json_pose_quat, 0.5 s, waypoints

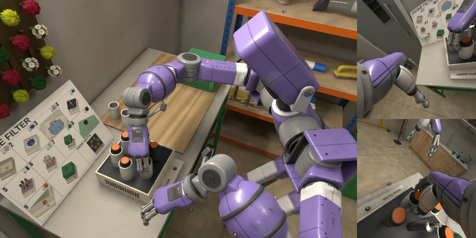R 565 47 140, -2 0 -100, 10 99 0, 41, tips 14 17 124, 24 74 125, 7 73 125, -10 43 56. L 504 253 202, 0 0 -100, -100 0 0, 96, tips 15 12 123, 21 -106 124, 4 -106 125, -13 -107 122. Base. Camera 536 566 882, -11 -69 -72, -99 11 4
{"right": {"position": [0.565, 0.047, 0.140], "rotation": [0.012, -0.050, -0.999, -0.002], "gripper": 0.041, "thumb": [0.014, 0.017, 0.124], "index": [0.024, 0.074, 0.125], "middle": [0.007, 0.073, 0.125], "ring": [-0.010, 0.043, 0.056]}, "left": {"position": [0.504, 0.253, 0.202], "rotation": [0.000, 0.707, -0.707, 0.000], "gripper": 0.096, "thumb": [0.015, 0.012, 0.123], "index": [0.021, -0.106, 0.124], "middle": [0.004, -0.106, 0.125], "ring": [-0.013, -0.107, 0.122]}, "base": [0.000, 0.000, 0.000]}

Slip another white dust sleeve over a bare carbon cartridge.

{"right": {"position": [0.574, 0.025, 0.198], "rotation": [0.012, -0.077, -0.997, -0.002], "gripper": 0.067, "thumb": [0.015, 0.006, 0.124], "index": [0.024, 0.087, 0.126], "middle": [0.007, 0.088, 0.125], "ring": [-0.010, 0.041, 0.063]}}
